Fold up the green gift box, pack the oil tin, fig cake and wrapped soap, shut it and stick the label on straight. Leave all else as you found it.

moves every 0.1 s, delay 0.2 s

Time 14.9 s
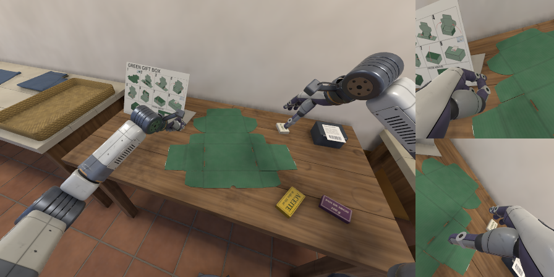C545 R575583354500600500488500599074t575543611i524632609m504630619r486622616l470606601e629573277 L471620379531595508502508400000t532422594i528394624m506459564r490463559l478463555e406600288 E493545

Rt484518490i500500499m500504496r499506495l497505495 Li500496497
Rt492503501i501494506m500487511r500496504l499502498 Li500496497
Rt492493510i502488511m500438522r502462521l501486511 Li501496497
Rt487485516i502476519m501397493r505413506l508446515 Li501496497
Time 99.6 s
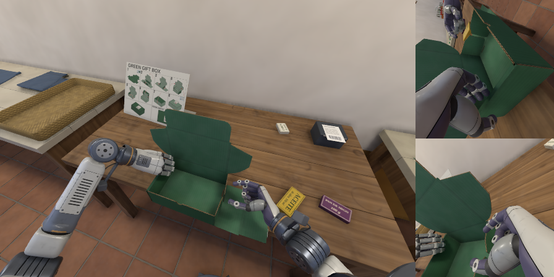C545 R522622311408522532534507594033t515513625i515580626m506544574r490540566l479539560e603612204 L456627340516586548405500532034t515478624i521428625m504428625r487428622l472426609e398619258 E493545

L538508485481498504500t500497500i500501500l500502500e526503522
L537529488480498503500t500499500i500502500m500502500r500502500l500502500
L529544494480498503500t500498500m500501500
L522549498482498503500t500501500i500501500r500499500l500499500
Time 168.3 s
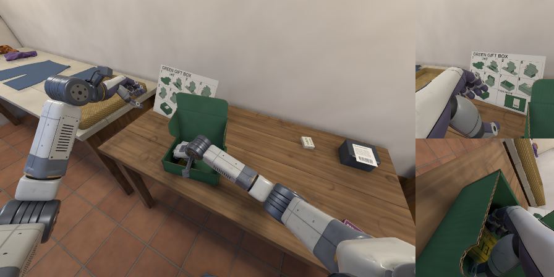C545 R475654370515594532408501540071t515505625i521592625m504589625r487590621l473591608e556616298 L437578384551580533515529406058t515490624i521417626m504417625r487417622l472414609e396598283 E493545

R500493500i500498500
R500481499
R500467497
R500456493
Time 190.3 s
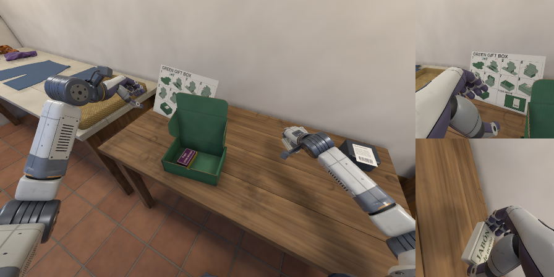C545 R596635377535588533469478592071t515502625i521588625m504589626r487587622l473586610e619604263 L437578384551580533515529405058t515490624i521417626m504417625r487417622l472414609e396598283 E493545

R454485467504483498500
R453486468504483499500
R453487469503483499500
R452487469503483498500
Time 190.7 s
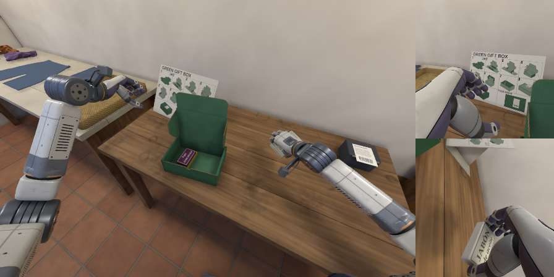C545 R575628363527584547445473579071t515502625i521588625m504589626r487587622l473586610e624600254 L437578384551580533515529406058t515490624i521417626m504417625r487417622l472414609e396598283 E493545

R452488471502483498500
R450490472501483498500
R448491475500484497500
R447493478499484497500
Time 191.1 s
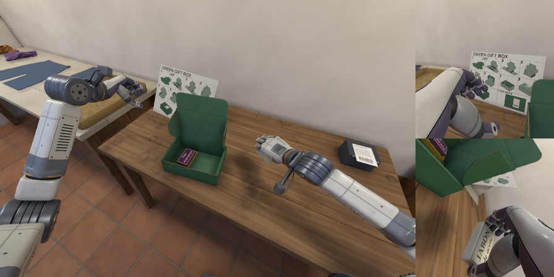C545 R558624353518582555430472565071t515502625i521588625m504589626r487587622l473586610e625599253 L437578384551580533515529406058t515490624i521417626m504417625r487417622l472414609e396598283 E493545

R445495483498485497500
R445498488496486497500
R443502496494488496500
R444506504492490495500
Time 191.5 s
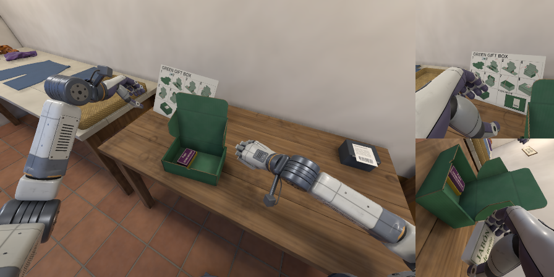C545 R536621344509581557416475549071t515502625i521588625m504589626r487587622l473586610e620604261 L437578384551580533515529406058t515490624i521417626m504417625r487417622l472414609e396598283 E493545

R445511515490492495500
R449514524488495495500
R454517532487498494500
R461519536488501494500
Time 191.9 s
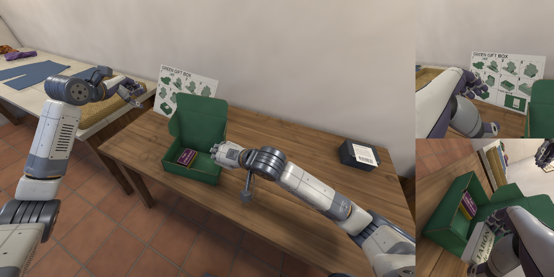C545 R514623345507586550409485538071t515502625i521588625m504589626r487587622l473586610e602612279 L437578384551580533515529406058t515490624i521417626m504417625r487417622l472414609e396598283 E493545

R472521532490502495500
R483524523493502497500
R494530512
R499536504
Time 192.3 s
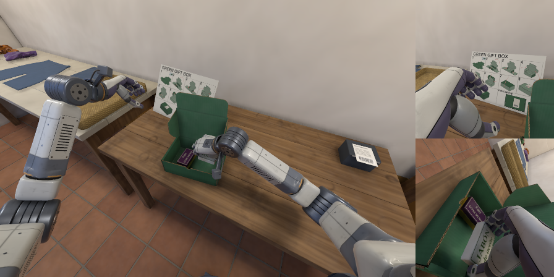C545 R498632358515593534408501539071t515502625i521588625m504589626r487587622l473586610e580613296 L437578384551580533515529405058t515490624i521417626m504417625r487417622l472414609e396598283 E493545

R501540500
R500539500
R500532499
R500522499t500508500i500495500
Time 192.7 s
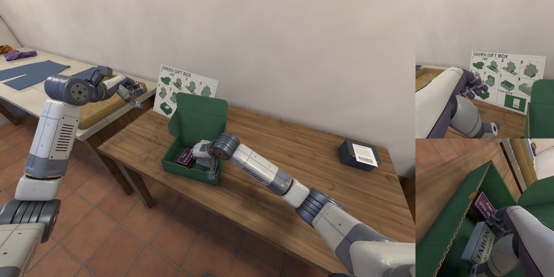C545 R497646361515594532408502540071t515502625i521588625m504589626r487587622l473586610e579617292 L437578384551580533515529406058t515490624i521417626m504417625r487417622l472414609e396598283 E493545

R500510500t500503500i500498500m500499500r500499500
R500504500t500499500i500501500m500501500r500501500l500501500
Rt500497500i500504500m500504500r500504500l500503500
Rt500496500i500506500m500506500r500506500l500505499
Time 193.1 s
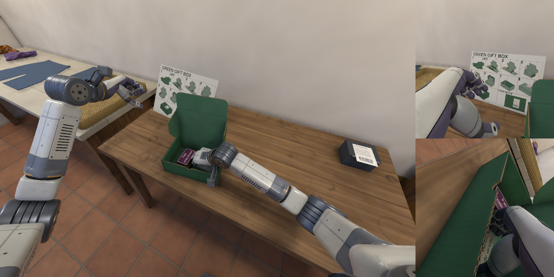C545 R497654360515593532408501540072t515502624i521588625m504589626r487587622l473586610e578618290 L437578384551580533515529406058t515490624i521417626m504417625r487417622l472414609e396598283 E493545

Rt500492500i500512500m500509500r500512500l500511496
Rt500496500i501512499
Ri501509499r500506500l499507497
Ri501501500
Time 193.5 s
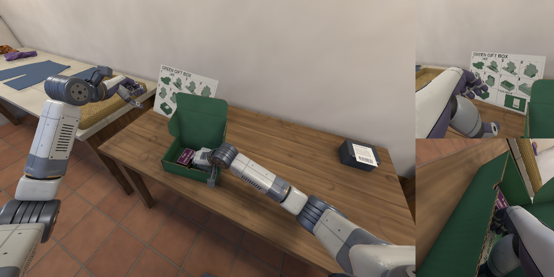C545 R497654360515593532408501540084t515496624i520595626m504595626r487594622l473592608e579618290 L437578384551580533515529406058t515490624i521417626m504417625r487417622l472414609e396598283 E493545

Ri500497501
hold
hold
R500490500t500501500i500497500r500499500
R500480499t500503500i500495500m500497500r500497500l500498501
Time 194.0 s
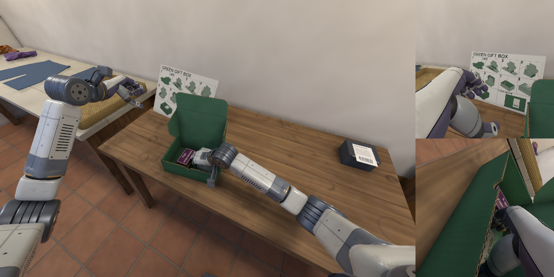C545 R497654360515593532408501540090t515495624i521600625m504599626r487600622l472599605e579618290 L437578384551580533515529406058t515490624i521417626m504417625r487417622l472414609e396598283 E493545

R500473498t500505501i500499500m500499500
R500474496t500511501i500497501m500497500r500495500l500496502
R500473495t500501500i500499500m501500500
R500474495t500504500i500496500m500499500r500496500l500496502
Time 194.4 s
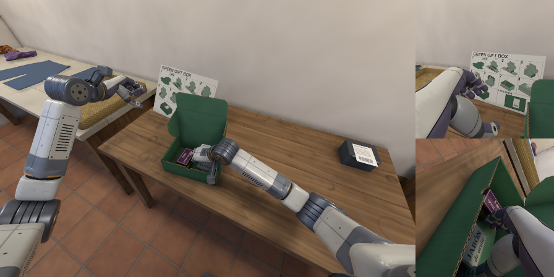C545 R497647360515593532408501540083t515499625i521597626m504597626r487597622l472597606e579617291 L437578384551580533515529406058t515490624i521417626m504417625r487417622l472414609e396598283 E493545

R500474495t500500499i500499499m500496500r500497500
R501474494500500501500i500497500r500496500l500496501
R507474484501501507500t500502500i500496500m500495500
R514474474503503514500t499504500i500495500m500495500r500495500l500496501
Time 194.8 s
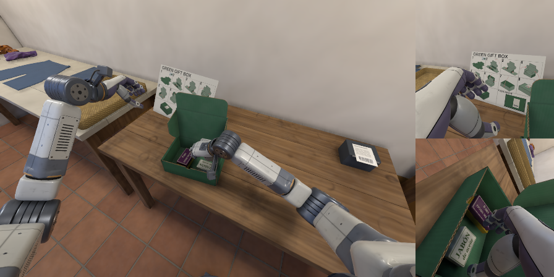C545 R497635357515593532408501540075t516503625i521593625m504593626r487591622l472592608e580614294 L437578384551580533515529406058t515490624i521417626m504417625r487417622l472414609e396598283 E493545

R524476467503505519500m500495500l500498501
R531479468502506519500t500503500i500496500m500495500r500495500l500496501 L502502499
R537484475501507518500t500503500i500496500m500495500 L506516498499502499500
R540488483500508518500t500504500i500496500m500495500r500495500l500495500 L510534498498504497500
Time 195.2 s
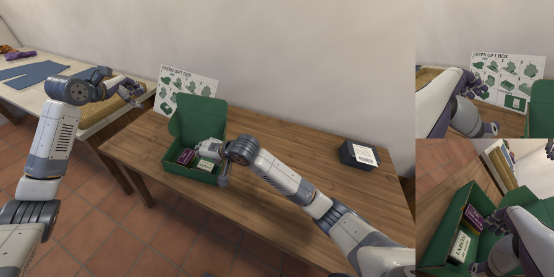C545 R503626348499594535412482544067t515507625i521588625m504588626r487587622l472589609e589616287 L437578384551580533515529406058t515490624i521417626m504417625r487417622l472414609e396598283 E493545

R541493495498508517500i500496500m500495500 L514548497495506496500
R539496505497508516500t500504500i500495500m500495500r500495500l500496500 L516554496494507496500
R535499519495509516500t500504500m500496500l500497500e522489477 L517556495493507497500
R530501530494509516500t500504500i500495500m500495500r500496500l500496500e511494489 L517558495492507497500
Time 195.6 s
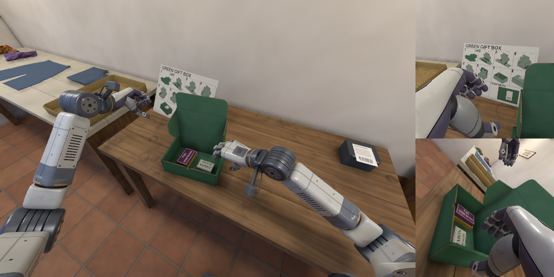C545 R517622342480591536423463552057t515510625i521583626m504582626r487582622l473583609e607614269 L442591382556579526511524404058t515490624i521417626m504417625r487417622l472414609e398603280 E493545

R520501538494509515500t500504500i500496500e500499502 L519555494491508497500
R511500540495508513500t500501500i500499500m500499500e492503511 L521551493491508497500
R495499530497505508500t500507499i500496499m500498499 L525532491494505498500
R483500519499502504500t500503500i500498500m500499500 L528515488496503499500
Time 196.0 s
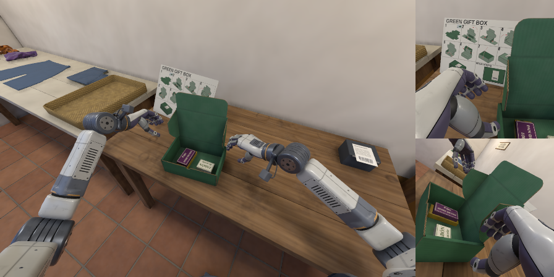C545 R527622354465588533440452564047t515515625i521578626m504577626r487577622l473579609e613611263 L449613379561578511501513401058t515490624i521417626m504417625r487417622l472414609e401610276 E493545

R475500510t501508499i500495499m500497499 L528501487
R476500507t500498500i500501500m500501500 L524499489
R484500505 L516500494
R493500502 L506500498
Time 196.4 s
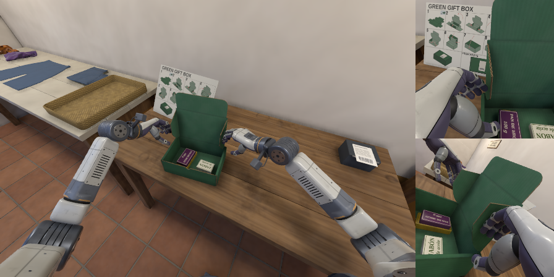C545 R520622362461586532444450566038t515521624i521574625m504574625r487577622l473579609e604616271 L461619374562578505498508400058t515490624i521416626m504417625r487417622l472414609e406614274 E493545

R503500499m500503501 L497500501i500501500
R507500496 L492500501
R510500496 L490499502
R510500497m500502500 L490499503
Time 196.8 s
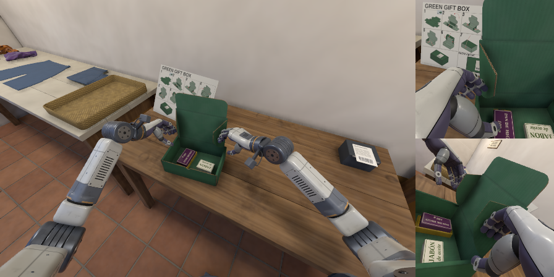C545 R519622362461586532444450566044t515517624i521576625m504576625r487577622l473579609e602616271 L462619374562578505498508400058t515490624i521417626m504417625r487417622l472414609e406615274 E493545

R509500497m500501500 L491500504
R509500498m500499500 L491500504
R512499497m500499500 L489499505
R514498496 L486498506
